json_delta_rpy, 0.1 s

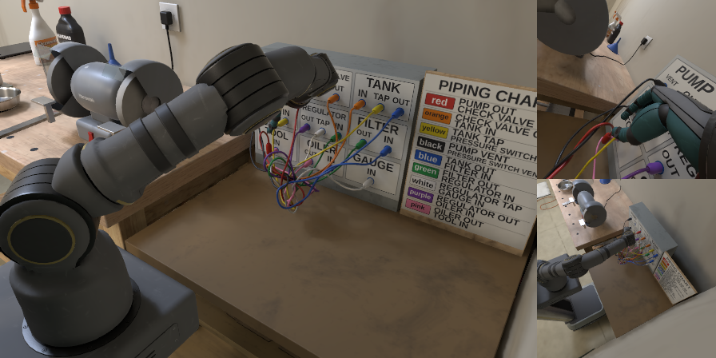R 598 84 165, 2 29 -96, 52 81 26, 9, tips 13 24 104, 13 55 105, 6 37 62. Base. Camera -119 -444 550, 69 51 -51, 59 -81 -1

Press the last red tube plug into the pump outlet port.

{"arm": {"position": {"x": -0.3, "y": 0.8, "z": -4.8}, "rotation": {"roll": 0.0, "pitch": 0.1, "yaw": -0.1}}}
